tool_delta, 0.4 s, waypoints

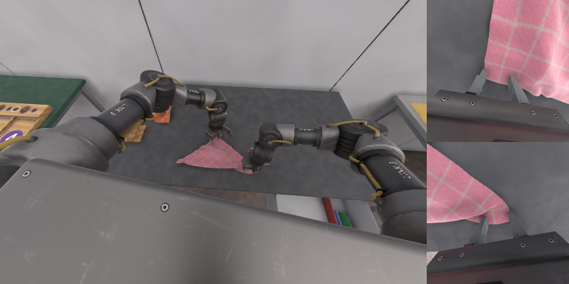R 189 708 242, -1 100 0, 100 1 9, 44. L 13 708 426, 0 100 -1, -72 0 -70, 45. Base. Head 12 60. Camera 1522, 0 87 50, 100 0 0

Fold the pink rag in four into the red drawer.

R500500502500500500499 L500500502500500500497 B500500500
